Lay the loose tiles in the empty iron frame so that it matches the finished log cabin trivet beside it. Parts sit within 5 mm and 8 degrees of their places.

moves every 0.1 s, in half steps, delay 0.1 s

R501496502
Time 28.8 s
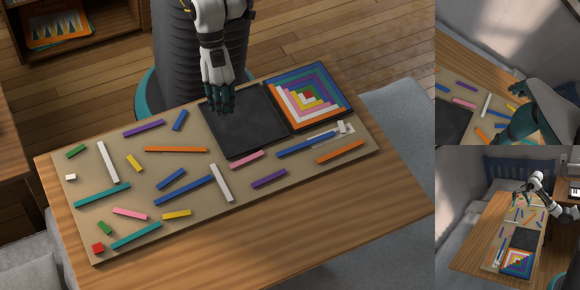C560 R518816474500600500530500405096t515488623i521606624m504606625r487607622l472604602e504819555

Rm500498500
Ri498500500m500481499r500489501l500498501
Ri496500500m500456485r500458494l502476507
Ri495500500m502446462r502437467l506446496
Rm502461457r503451448l507440468
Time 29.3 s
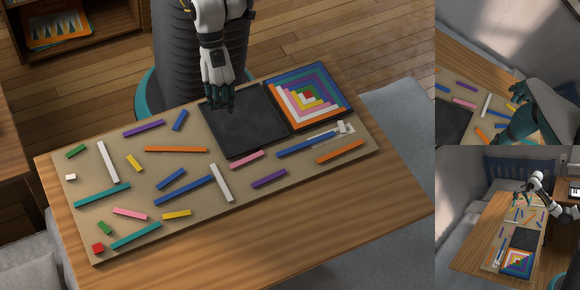C560 R518816474500600500530500405085t515488623i518605624m504570616r487574619l473587608e504819555

Ri498500500m502484471l505464455
Rl501491466
Rm500499494l500501485
Rm500500495r500501495
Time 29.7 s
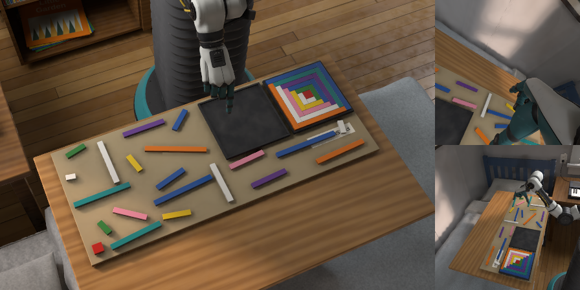C560 R518816474500600500530500405072t515488623i515605624m506543579r490539571l479538563e504819555

R501504502l500500497
R501520502e500522500
R501538502e500540498
R501550502e503554497
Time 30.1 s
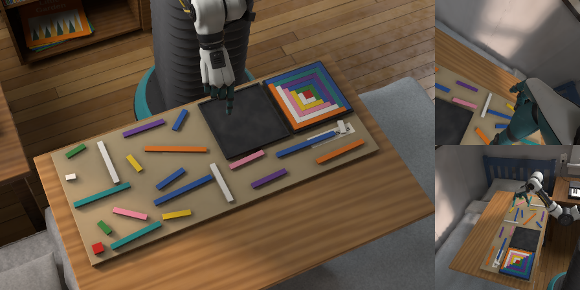C560 R518818474500600500530500405072t515488623i515606624m506543574r490540566l478539559e503820555

R501540502e503550495
R501524502e504538493
hold
R501496504
